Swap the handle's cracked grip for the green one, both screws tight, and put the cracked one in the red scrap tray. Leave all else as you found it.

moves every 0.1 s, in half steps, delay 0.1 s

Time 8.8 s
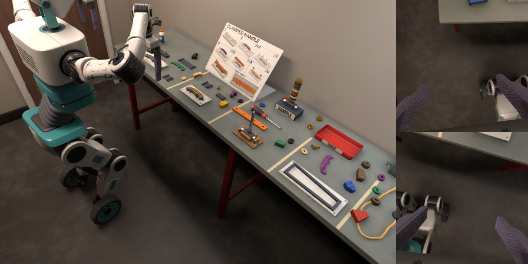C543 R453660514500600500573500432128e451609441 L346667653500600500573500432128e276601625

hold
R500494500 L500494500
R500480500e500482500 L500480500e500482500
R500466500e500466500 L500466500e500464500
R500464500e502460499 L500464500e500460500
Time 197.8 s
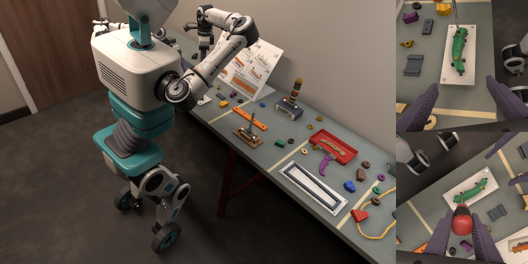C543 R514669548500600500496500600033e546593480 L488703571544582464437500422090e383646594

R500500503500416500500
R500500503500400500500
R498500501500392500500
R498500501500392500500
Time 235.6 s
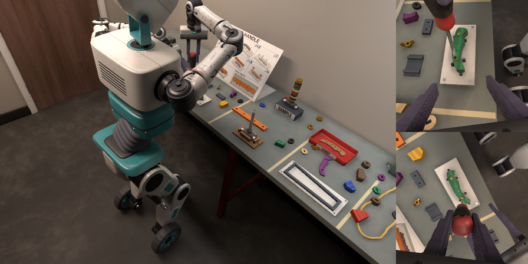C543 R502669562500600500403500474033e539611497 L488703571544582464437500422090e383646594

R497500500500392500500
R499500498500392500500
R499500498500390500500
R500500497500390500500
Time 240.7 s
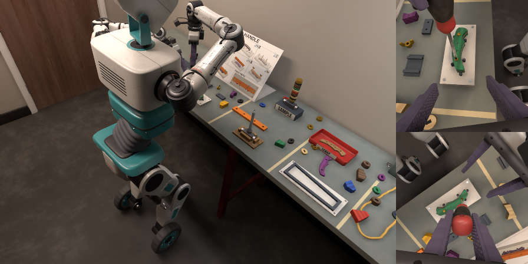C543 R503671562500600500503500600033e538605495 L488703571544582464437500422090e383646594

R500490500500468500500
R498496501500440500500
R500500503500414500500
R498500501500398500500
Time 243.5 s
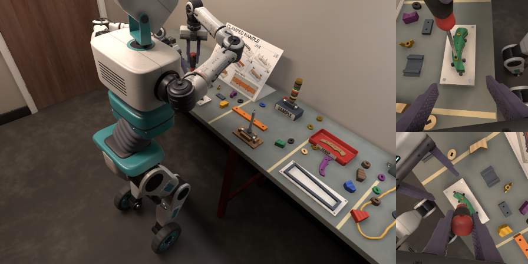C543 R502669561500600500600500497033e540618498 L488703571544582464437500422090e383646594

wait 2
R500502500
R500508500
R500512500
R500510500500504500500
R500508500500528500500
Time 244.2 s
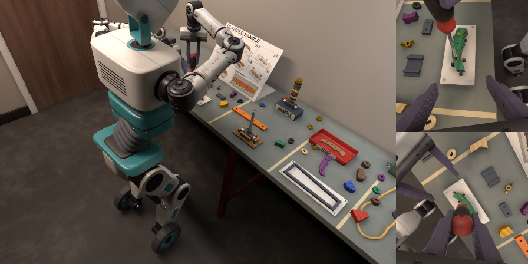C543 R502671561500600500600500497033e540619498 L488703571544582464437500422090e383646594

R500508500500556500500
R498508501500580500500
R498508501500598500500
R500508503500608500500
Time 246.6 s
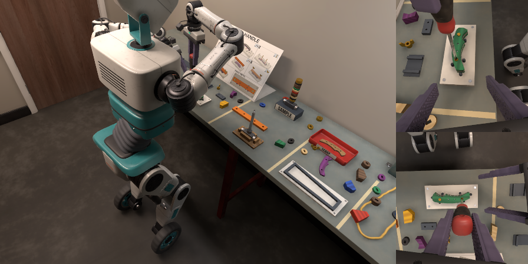C543 R503671562500600500450500587033e539609497 L488703571545582464437500422090e383646594

hold
R501504502500494500500
R501502502500482500500
R500500500500484500500
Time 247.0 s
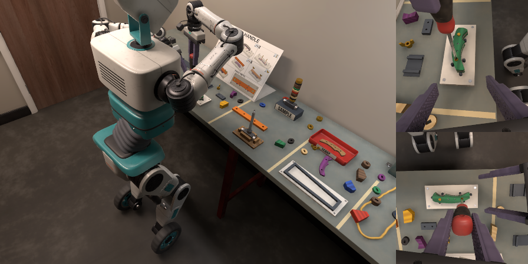C543 R503671562500600500446500584033e539610497 L488703571544582464437500422090e383646594

R500500500
hold
R500498500
R500496500
R500494500
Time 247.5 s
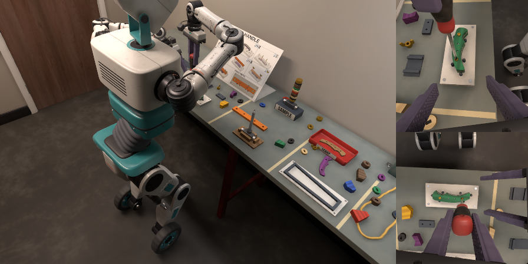C543 R503671562500600500443500582033e539610497 L488703571544582464437500422090e383646594

R500492500
R500492500
R500494500
hold
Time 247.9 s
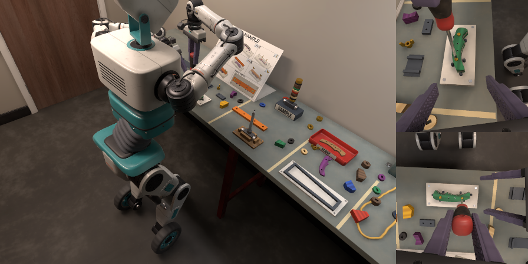C543 R503669562500600500443500582033e539609497 L488703571545582464437500422090e383646594

hold
hold
R498494501 L500500500500500500494
R500488500
R502478499502498499500
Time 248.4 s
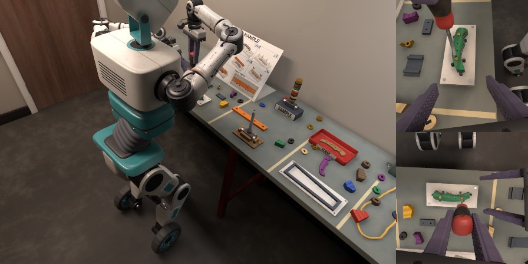C543 R503668562500600500443500582033e539609497 L488703571544582464437500422090e383646594

R502470496502494499500
R503470492503484495500 L502496499503492503494
R508478488509470489500 L503492500505484506500
R511488482515452484500 L504486502508468512494
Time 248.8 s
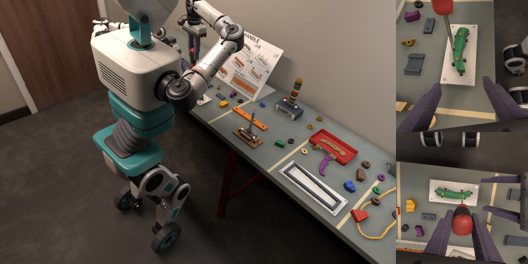C543 R503663561503600503436500577033e539606495 L488702571545583467440500420078e383646594

R514498480520440483500 L506480500510454518500
R514504477524434485500 L507474499511442522494
R513506475526432488500 L506472500509432529500
R508508475529430491500e565518425 L504470499506428532494e593482523
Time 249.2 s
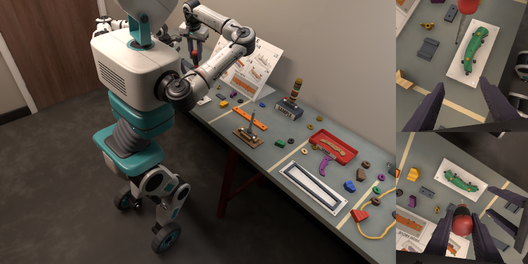C543 R507662556509596527406499534033e551605483 L489697571538592492481500402066e392643597

R506508476529430494500 L503468497500428531500e602474515
R503506473530430498500 L500468494496430532496
R501506473530430504500 L497468490492430531500
R499504472529430506500 L498466486489428530500
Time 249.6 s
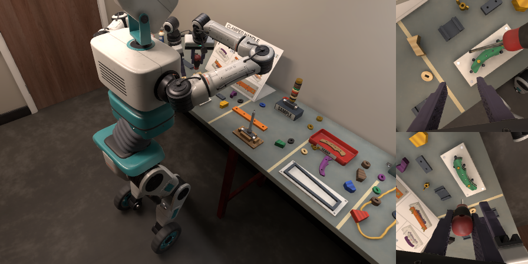C543 R508664550490587549402500480033e566615463 L489690570515599505534499406056e413638599

R498504470528430511500 L496466483485428529500e566464494
R498504470525436513500 L496466480481430527500e544456496
R499502474522446513500e510540460 L499466480477430522500e527456495
R498502483515462508500e503540463 L500466479476430518500e510464497
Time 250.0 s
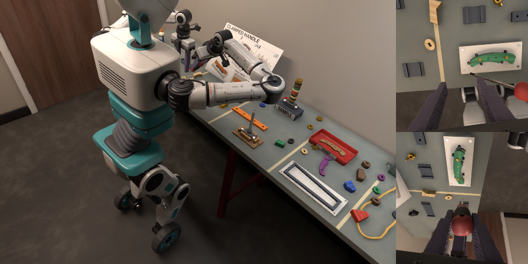C543 R507665544460576552420499441033e571628447 L489683566496600496574500433056e423632598

R498500489510478505500 L502464477473430515500e497480500
R499502493503490503500 L505464475471430512500e484494503
R499500498501496502500 L508462475470428508500
L510462475469428503500
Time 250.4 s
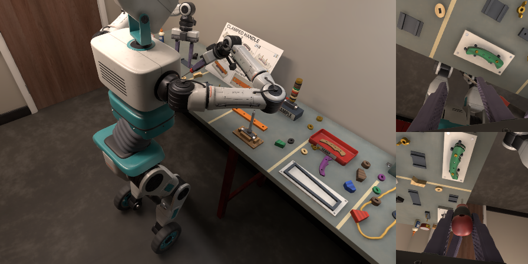C543 R507665542450571550430500429033e571634442 L490674561496595469599500488056e421626599

L513464475467430499500
L514462477469430495500
L516462479471430491500
L519468479473436487500
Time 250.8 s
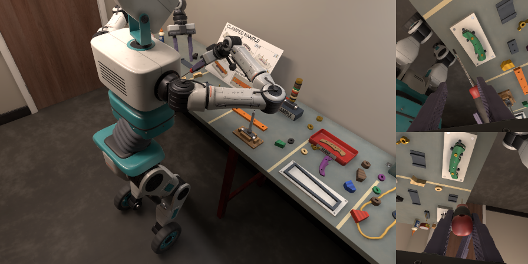C543 R507665542450571550430500429033e571634442 L493665555522585452591500541056e407629600

L521476482475442487500
L521490482482456489500
L524508479489472491500
L526526475493486495500
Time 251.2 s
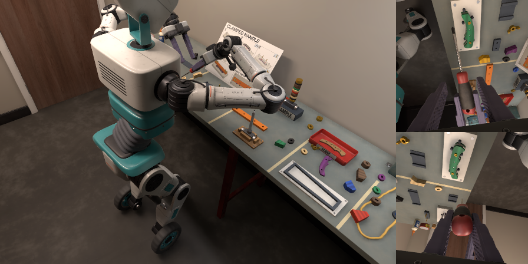C543 R507665542450571550430500429033e571634442 L498663551546576453572499569056e396631599

L525536473e515506503
L522536476
L520532480
L514522488
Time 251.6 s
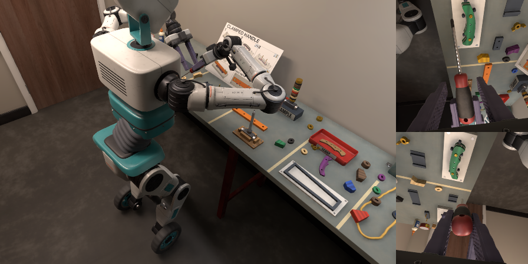C543 R507665542450571550430500429033e571634442 L503670547547575453571500571056e399632599

L506514492
L505506496
hold
hold
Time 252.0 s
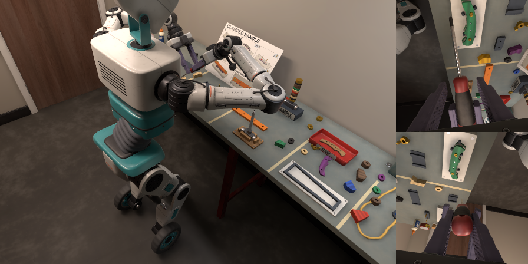C543 R507665542450571550430500429033e571634442 L504673545547575453571500571056e402634600

hold
L498500501500498500460
L498500501500498500460
L500500500500500500460
hold
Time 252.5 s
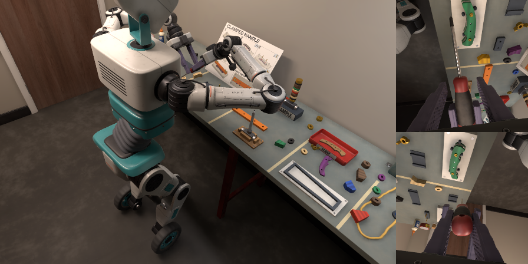C543 R507665542450571550430500429033e571634442 L504673545547575453570500571055e402634599

L500500500500500500460
L500500500500500500467
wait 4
R500500500500500500523
hold
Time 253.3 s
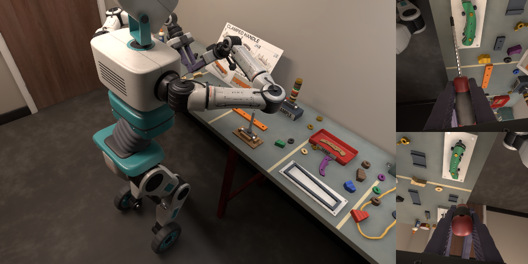C543 R507665542450571550429500429033e571634442 L504673545547575453571500571027e402634599

hold
hold
hold
R500500500
R503496497
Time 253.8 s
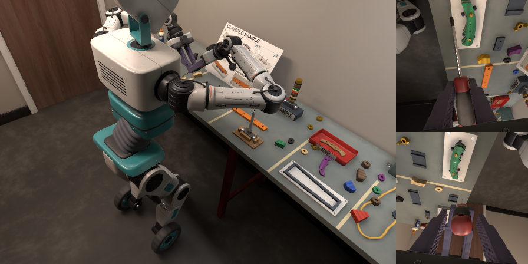C543 R507665542450571550429500429056e571634442 L504673545547575453570500571027e402634599

R505490493
R512482487
R521470479
R529458470
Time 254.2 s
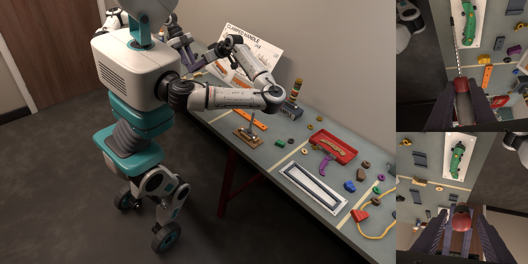C543 R509662540450571550429500429056e572633440 L504673545547575453570500571027e402634599

R536448462
R540442460
R541442459
R537446463
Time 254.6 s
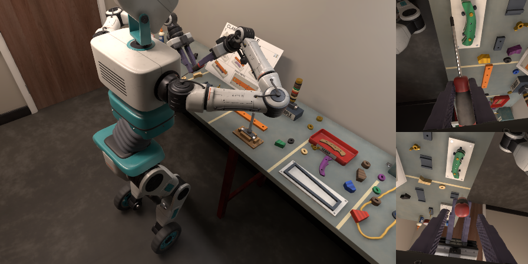C543 R517650532450571550429500429056e571630432 L504673545547575453570500571027e402634599

R532454467
R523466475
R515478484
R509490492
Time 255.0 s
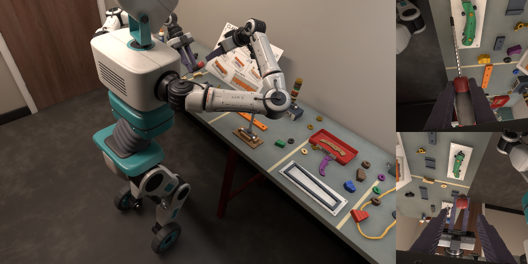C543 R524641525450571550429500429056e571627426 L504673545547575453570500571027e402634599

R503496497
hold
hold
hold
B500500498
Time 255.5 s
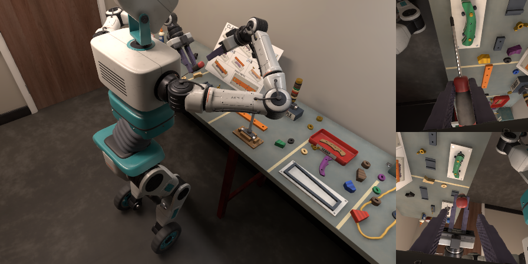C543 R525640525450571550429500429056e571627425 L504673545547575453570500571027e402634599

B499500493
B497500485
B495500477
R500500497 B493500469
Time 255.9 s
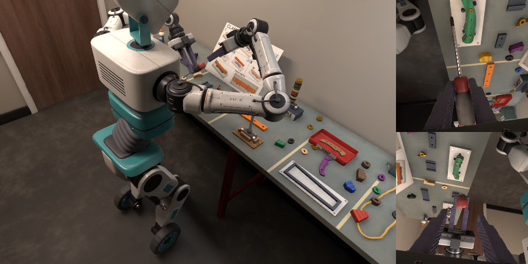C543 R526640520452571552426500432056e568627419 L507673542545575451573500568027e407634600

B492500462
B491501455
B490501449
R500500500 B489501443
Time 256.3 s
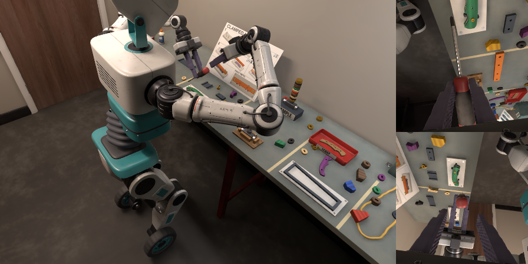C543 R529640508458571557419500441056e560627406 L512673532539575446581500559027e417634601

L500498497 B487500438
B486500433
B485501428
L500500500 B485502425
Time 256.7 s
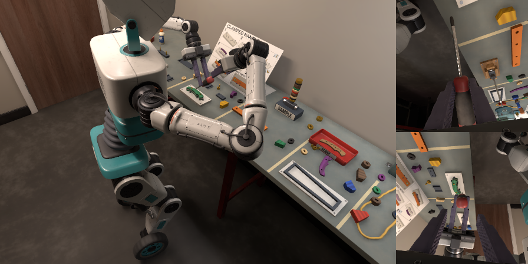C543 R530640487471571564409500458056e541627381 L518672513528575440591500542027e438634600

R499500498 B485501422
B484501420
B483501419
B483501419
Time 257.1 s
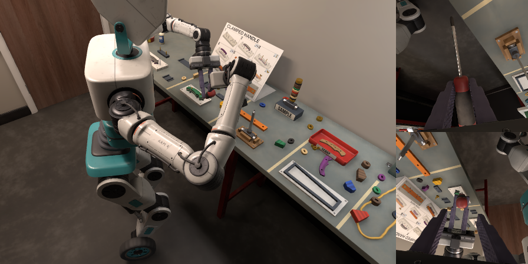C543 R526640460487571570402500481056e512627355 L520673489512575435598500519027e463634593

B484501419
B484502420
B484502421
B485501424
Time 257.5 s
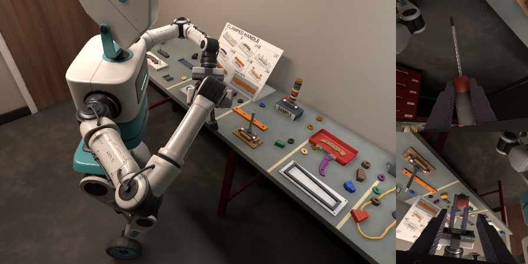C543 R513640433507571570400500509056e465627334 L516673462494575434600500491027e493634575

B486501428
B486501432
R501500502 B487501436
B488500441
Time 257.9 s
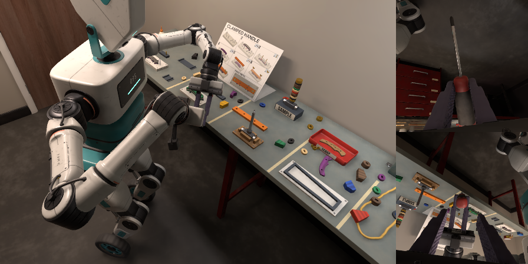C543 R500640417520571568404500528056e439627329 L508673445481575436596500472027e506634563

B490500447
B491500454
R501500502 B492501461
B493500468
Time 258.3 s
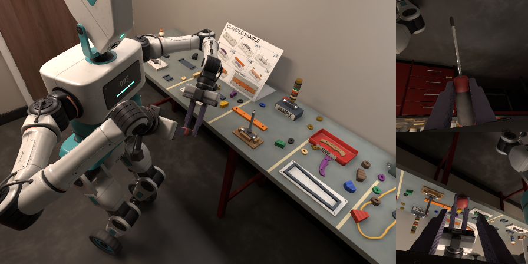C543 R488640405530571564410500543056e412627329 L500673431472575440591500458027e516634548

L501500502 B495500475
L501500502 B497500482
R501500502 B498500490
B501500497
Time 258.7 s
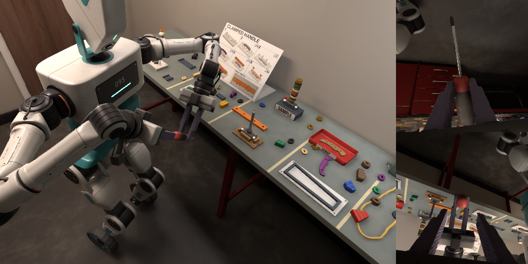C543 R482640401535571562413500549056e399627330 L496673426468575442587500451027e521634540

B508500500
B519500501
B529500500
B538500500
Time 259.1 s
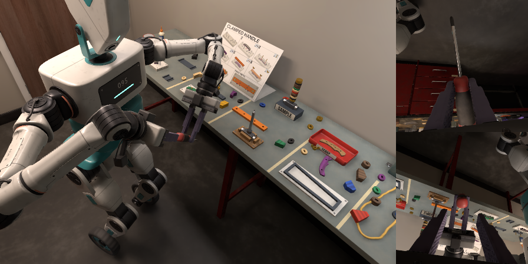C543 R488640398535571562413500549056e405627327 L502673423468575442587500452027e527634536

B547500500
B554500500
B559500500
B562500500
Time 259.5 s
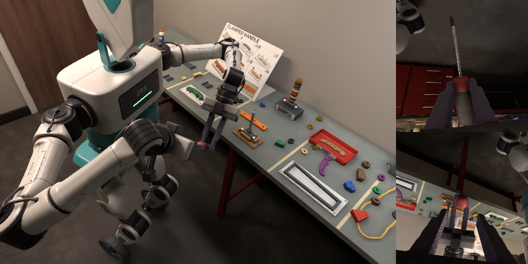C543 R505640388535571562413500549056e419627319 L519673413468575442587500451027e541634528

B565500500
B566500500
B566500501
B563500501
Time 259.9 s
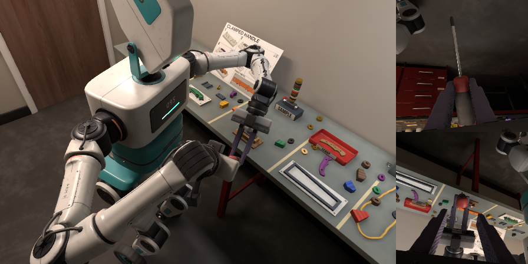C543 R534640372535571562413500549056e451627301 L548673397468575442587500451027e573634511

B559500500
B554500500
B547500500
B539500500
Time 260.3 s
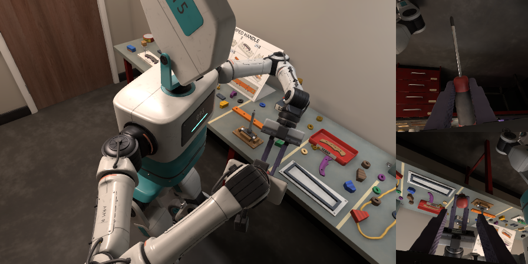C543 R556640360534571562413500549056e472627289 L570673385468575442587500452027e594634499

B530500500
B520500500
B510500500
hold
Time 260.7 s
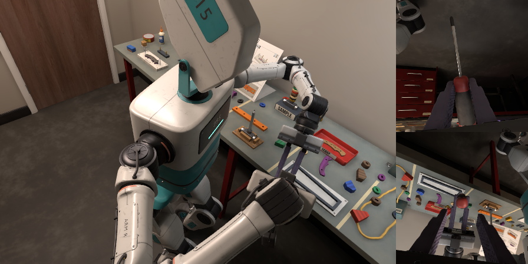C543 R564640356534571562413500549056e480627285 L578673381467575442587500451027e602634495

hold
hold
hold
L501500502
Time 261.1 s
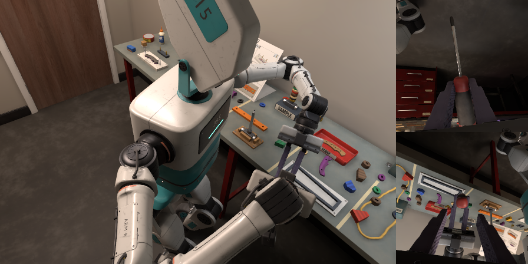C543 R563640356534571562413500549056e480627285 L577673381468575442587500452027e602634494

L502502511502504499500
L504506526503512497500
L510512549506520498500
L514518572509528495500
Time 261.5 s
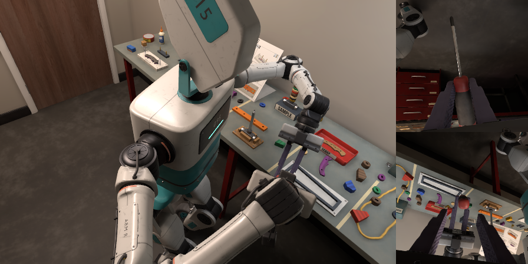C543 R564640356535571562413500549056e480627285 L578674385465576445584500446027e602634496

L519522592511536491500
L523524604514542488500
L524526608512546487500
L526526610512546487500
